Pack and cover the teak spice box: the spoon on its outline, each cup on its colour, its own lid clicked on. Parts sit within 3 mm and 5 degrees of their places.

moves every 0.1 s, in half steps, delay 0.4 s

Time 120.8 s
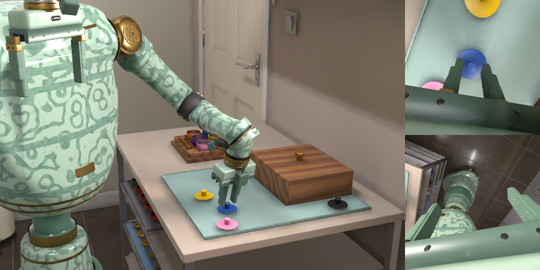C519 R435549463500600501443501418110e375516430 L515660577485597521583500557030e488603629

hold
L498500500500500500478
hold
hold
hold
L500494502
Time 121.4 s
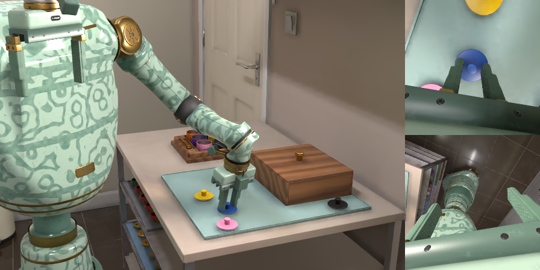C519 R435548463500600501443501418110e375516430 L515661577486597521583500556030e487605628

L501470504500502500500
L499448513500504500500
L495454548500506500500
L494472586500506502500e484462578
L493484607500504502500e468460588
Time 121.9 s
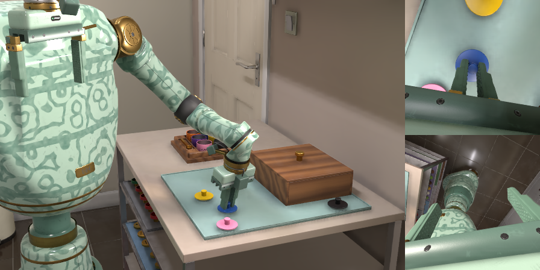C519 R435549463500600501443501418110e375516430 L515658577486597521583500556015e488603629

L492488611500504500500e462454589
L492492609500506500500e459448584
L493492609502506500500e457442576
L493492609502506500500e453444569
L492492609502506500500e442456559
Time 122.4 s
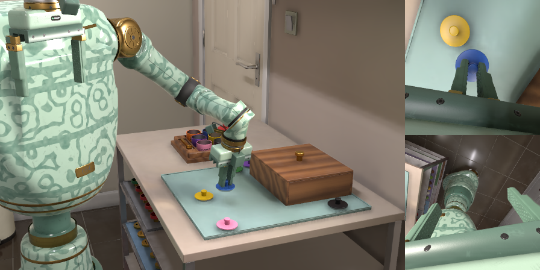C519 R435549463500600501443501418110e375516430 L513650599487597521585500552015e484592649

L492492609502506500500e429474548
L493492609502506500500e422494533
L492492611502506500500e419504524
L491492613502504500500e420506517
L490494612502504501500e428510509
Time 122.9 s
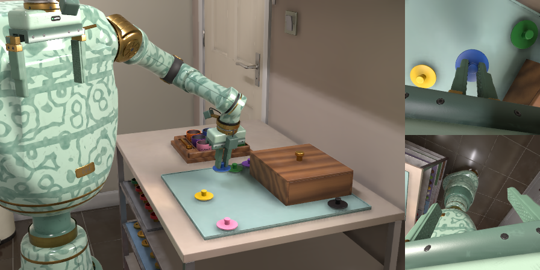C519 R435548463500600501443501418110e375516430 L511648631489597522589500546015e469580667

L490494612502506501500
L490494610502506500500
L490494610502506500500
L490494610502506500500
L490494610502504500500
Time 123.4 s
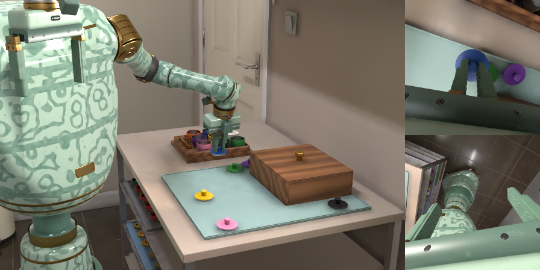C519 R435548463500600501443501418110e375516430 L510645657489597523591500541015e449581671

L489496608502504500500
L489496608500506500500
L491496607500506500500
L491496605502504500500
L492496593502504500500
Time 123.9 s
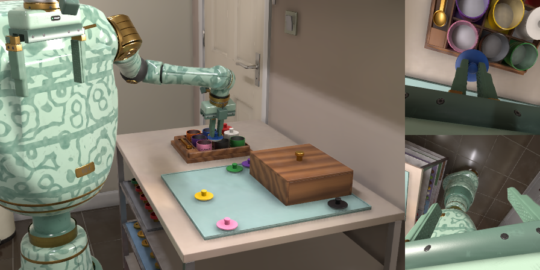C519 R435548463500600501443501418110e375516430 L508643687491597524593500536015e441582671

L491498574500504500500
L493500547
L495502524
L497502511
L498502509500500500500
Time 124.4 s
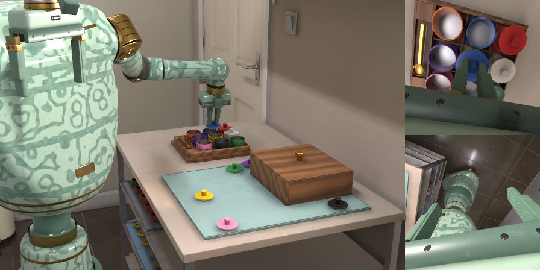C519 R435548463500600501443501418110e375516430 L506641714492597524595500531015e444580672

hold
hold
hold
hold
L491508521
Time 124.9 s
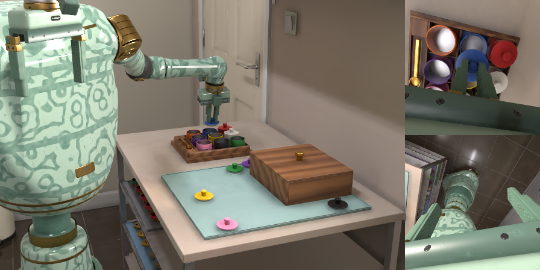C519 R435548463500600501443501418110e375516430 L506641717492597524595500531015e445580672

L485516541
L488524534
L493528514
L499526502
L500524500
L500526502
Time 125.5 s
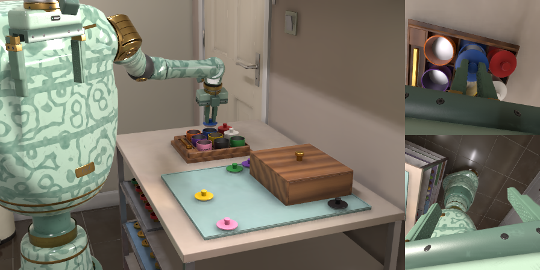C519 R435548463500600501443501418110e375516430 L504644723492597523595500531015e447581672

L500528500
L498528500
L498534500
L498534500498500500500
L498530500
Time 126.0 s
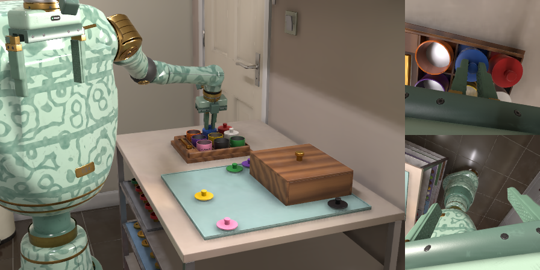C519 R434549462500600501443501418110e375516430 L503650723492597525595500531015e449583670

L497516503
L497502503
L497498503
hold
hold
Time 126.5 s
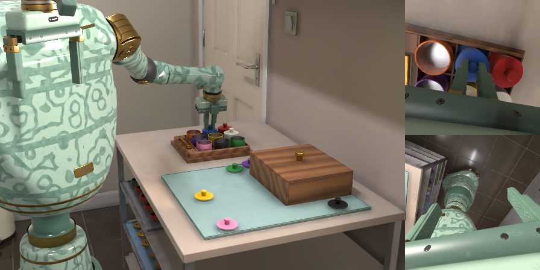C519 R434549462500600501443501418110e375516430 L504650723492596525595500530015e449583670

hold
L502498500
L502498500500500500515
hold
hold
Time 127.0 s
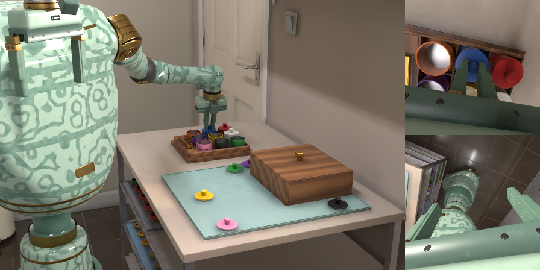C519 R435548463500600501443501418110e375516430 L503650724492597524595500531015e449582671

hold
L498496500
L498474500502502500500
L500452498504506499500
L505460478508516500500
L511480454512526499500e462510497
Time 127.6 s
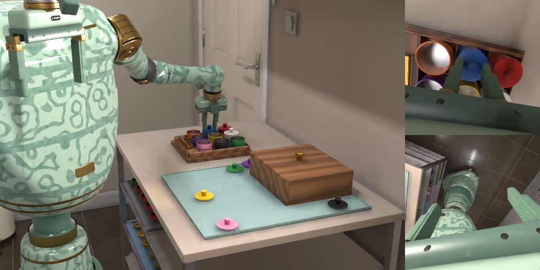C519 R435548463500600501443501418110e375516430 L503650724492597524595500531030e448582671

L520496429512526499500
L524504412510522500500
L526508403510522500500
L526510403508522500500
L526512403510524500500
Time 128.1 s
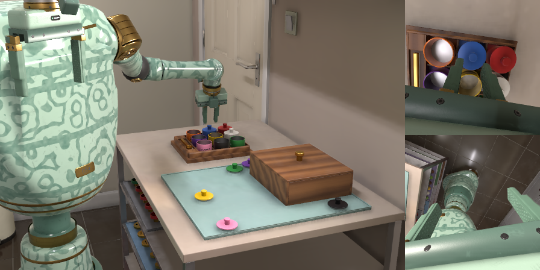C519 R435548463500600501443501418110e375516430 L506642715498594533599497515030e440582671

L526512403512526499500
L526510403512526499500
L528508403510526500500e523516492
L528510405511526502500e531518490
L528510405513528501500e536518489
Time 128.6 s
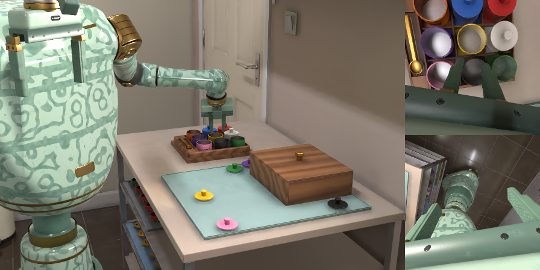C519 R435548463500600501443501418110e375516430 L512644691506591542600496495030e438585669

L527508407512526499500
L524508412510524500500
L520506429508520500500
L514504449506514499500
L507502471502508500500
